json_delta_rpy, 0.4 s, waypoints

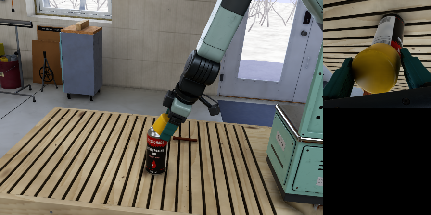R 59 435 151, 28 33 -90, -96 4 -28, 73. Camera -751 414 550, 92 5 -39, 8 -99 7

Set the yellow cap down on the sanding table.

{"arm": {"position": {"x": 0.2, "y": 0.2, "z": 0.2}, "rotation": {"roll": 0.0, "pitch": 0.0, "yaw": -0.1}, "grip": 0.73}}
